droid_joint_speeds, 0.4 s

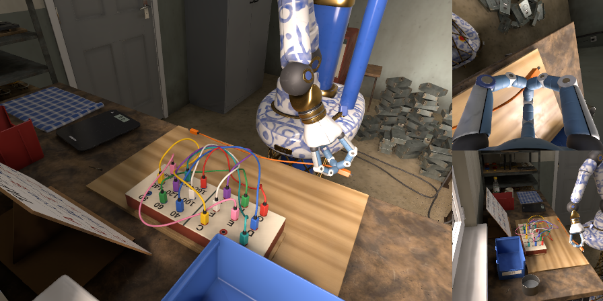R joints 26 20 45 137 42 29 -57, 336 217 75, -7 55 -83, 81 52 27, 1, tips 0 -10 133, 6 3 130, -8 6 133. Torso joints 576. Base. Camera 968 263 521, -71 -41 -58, -52 85 3

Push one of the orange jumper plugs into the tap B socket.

[-0.23, -0.34, -0.36, -0.66, -0.74, 0.74, 1.02, 1.00, 0.000, 0.010, -0.005, -0.009, -0.005, -0.008, 0.008, -0.006, -0.007, 0.000, 0.000, 0.000, 0.000]
